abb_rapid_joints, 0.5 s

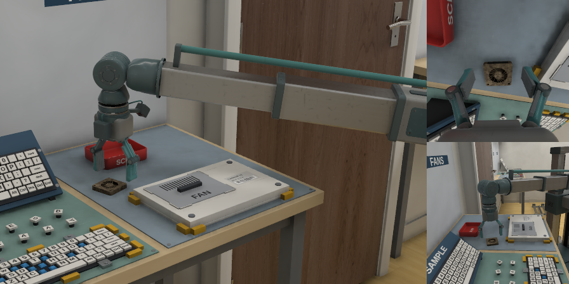R joints 77 96 217 217 0 -96 -62, 253 -867 33, 0 0 -100, 26 96 0, 80. Torso joints 502. Base. Camera 1542 -230 653, -89 -29 -36, -31 95 2
MoveAbsJ [76.8,95.9,216.9,216.9,0.0,-95.6,-61.5], vmax, fine, tool0;
g_MoveTo 80.0;
Set_torso [501.6];
Set_base [0.0,0.0,0.0];

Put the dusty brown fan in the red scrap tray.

MoveAbsJ [76.8,94.8,216.1,216.1,0.0,-94.4,-61.6], vmax, fine, tool0;
g_MoveTo 40.0;
Set_base [-0.1,0.1,0.0];
